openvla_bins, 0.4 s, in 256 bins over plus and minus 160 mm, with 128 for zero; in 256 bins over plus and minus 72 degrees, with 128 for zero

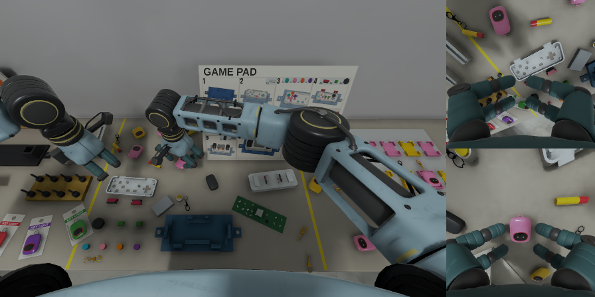R -129 36 606, -1 56 83, -89 -39 25, 38, tips 19 -27 112, 19 27 111, -19 27 111, -19 -27 111. L -308 48 495, 0 56 83, 84 45 -31, 13, tips 18 15 109, 19 -14 109, -19 -16 109, -19 15 109. Base. Head 0 56. Camera 1319, 0 -56 -83

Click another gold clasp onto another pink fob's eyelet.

128 134 137 128 128 128 88 128 128 128 128 128 128 128 128 128 128 128 128 128 128 128 128 128 128 38 128 128 128 128 128 128 128 129 128 128 128 128 128 128 128 128 128
